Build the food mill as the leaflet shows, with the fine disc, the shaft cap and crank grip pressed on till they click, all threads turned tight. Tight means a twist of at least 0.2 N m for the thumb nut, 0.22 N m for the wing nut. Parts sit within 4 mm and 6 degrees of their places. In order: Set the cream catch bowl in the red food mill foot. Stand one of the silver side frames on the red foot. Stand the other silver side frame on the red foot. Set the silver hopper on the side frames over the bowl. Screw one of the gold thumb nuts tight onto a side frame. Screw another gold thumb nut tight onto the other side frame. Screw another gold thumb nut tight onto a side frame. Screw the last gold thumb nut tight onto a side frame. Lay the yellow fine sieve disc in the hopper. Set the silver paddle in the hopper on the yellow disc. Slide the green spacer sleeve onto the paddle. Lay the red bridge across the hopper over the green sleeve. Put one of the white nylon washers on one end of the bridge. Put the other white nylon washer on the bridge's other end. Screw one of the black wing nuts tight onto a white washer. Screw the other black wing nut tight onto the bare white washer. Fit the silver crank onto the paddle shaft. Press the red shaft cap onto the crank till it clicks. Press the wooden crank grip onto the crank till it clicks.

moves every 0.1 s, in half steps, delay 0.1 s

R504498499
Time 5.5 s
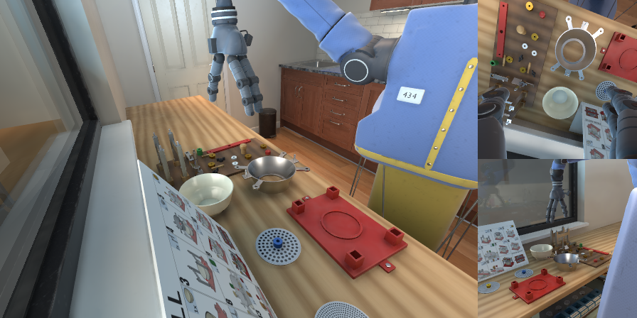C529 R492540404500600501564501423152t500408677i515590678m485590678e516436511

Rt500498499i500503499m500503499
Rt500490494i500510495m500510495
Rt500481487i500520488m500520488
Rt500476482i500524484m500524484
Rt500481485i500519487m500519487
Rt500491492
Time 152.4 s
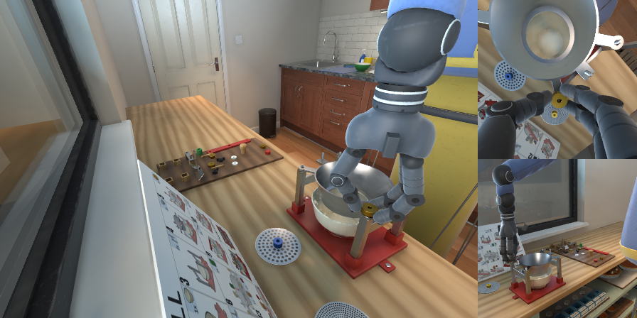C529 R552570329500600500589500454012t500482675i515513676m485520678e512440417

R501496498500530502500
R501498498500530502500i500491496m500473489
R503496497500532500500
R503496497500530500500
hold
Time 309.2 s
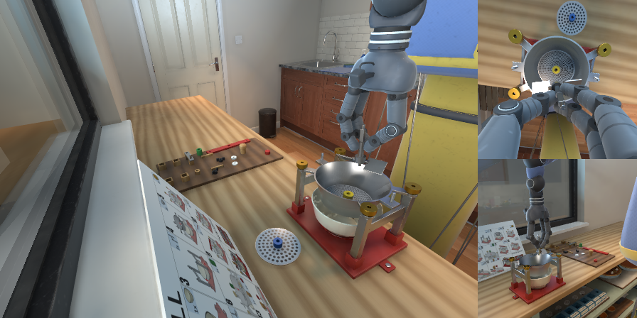C529 R563556359500600500452500588000t500489676i515513679m485505675e505428439

Re498510500
hold
hold
R494502491504506507500t500506498i500488495
R483510481505512513500
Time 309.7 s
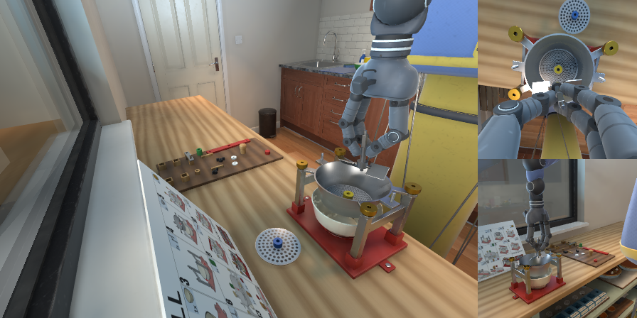C529 R564558359500600500452500588000t500489676i515513679m485505675e505430437

R482532477506514515500
R486550483505512513500
R492552492
R498538499501502504500
R503520503
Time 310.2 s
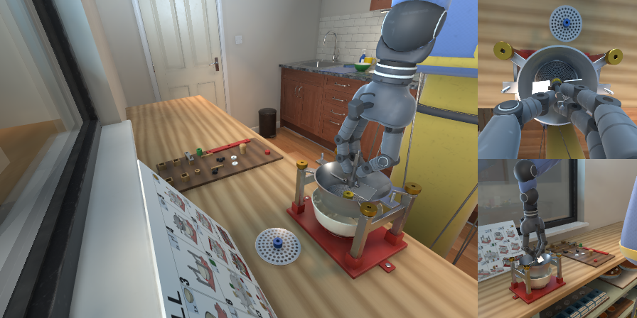C529 R559568355491600505461492592000t500489676i515513678m485505675e509434426

R504504501
hold
hold
R501498498
R501502498500502500500
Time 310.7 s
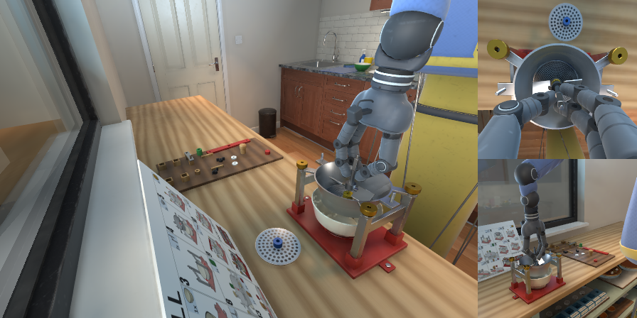C529 R559570355491599505461492592000t500489676i515513678m485505675e509436425

R502504500
R504504499
R504502499
R504502499
R502504501
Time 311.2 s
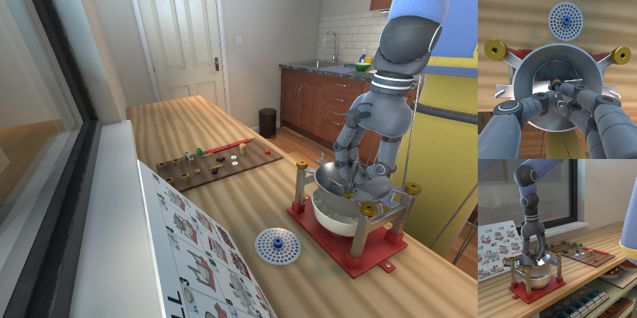C529 R559571355491599505462492592000t500489676i515513678m485505675e509438425

R502508501
R504496499
hold
hold
hold
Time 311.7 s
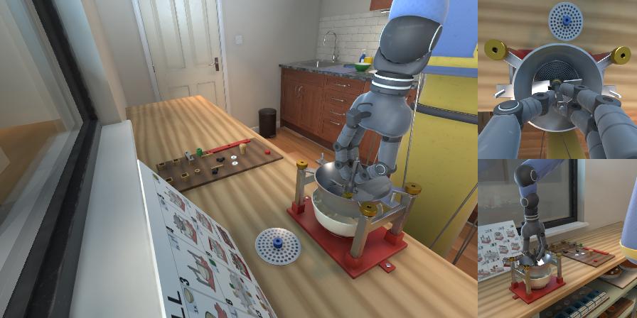C529 R559571355491599505462492592000t500489676i515513678m485505675e509438425

hold
hold
R504478499
R502458500e508448500
R504438499e513416501
R507430503e514422505
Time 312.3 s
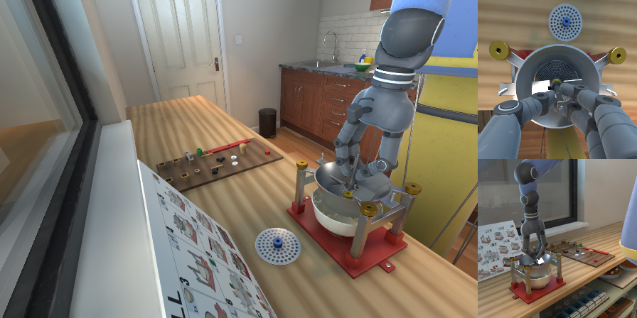C529 R559568355491599504462492592000t500489676i515513678m485505675e509433425

R516440506
R521458509
R525486510
R525510510
R518516506
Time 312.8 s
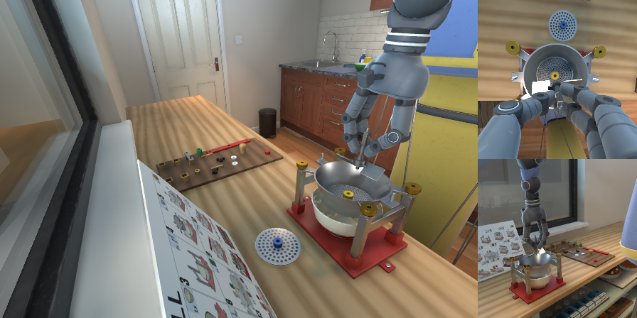C529 R562555357491599504462493592000t500489676i515513678m485505675e511421426

R511506502
hold
hold
hold
hold
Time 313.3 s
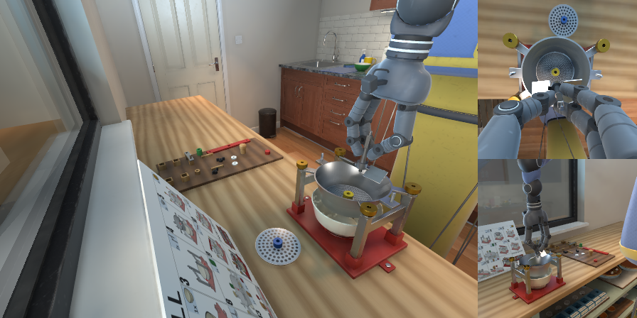C529 R564558358491599504461492592000t500489676i515513678m485505675e511423425

R488504493
R474514488500498498500
R474532488
R481546490500500498500
R493548496
